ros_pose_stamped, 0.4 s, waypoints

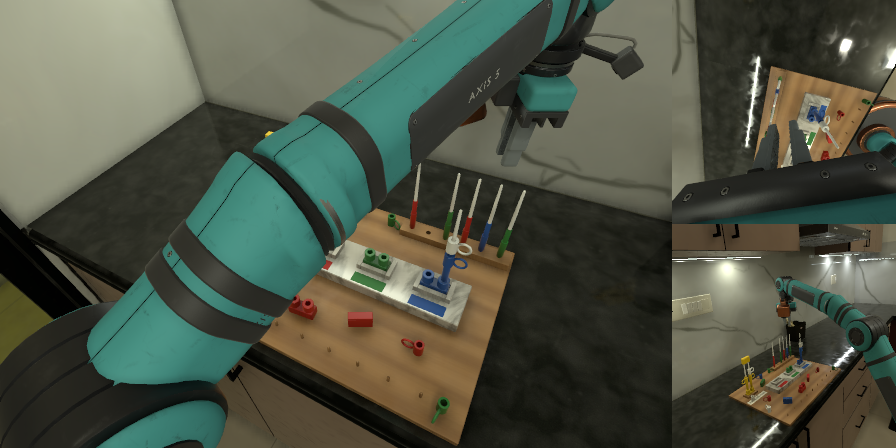R 761 -498 257, 0 4 -100, -98 -18 0, 16. Camera 286 -381 587, 66 19 -72, 22 -97 -6
pose: {position: {x: 0.7607, y: -0.4984, z: 0.2573}, orientation: {x: -0.769, y: 0.639, z: 0.015, w: 0.015}}
gripper: {position: 0.0156}

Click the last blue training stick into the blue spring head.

pose: {position: {x: 0.7790, y: -0.5092, z: 0.2041}, orientation: {x: -0.780, y: 0.626, z: -0.001, w: 0.001}}
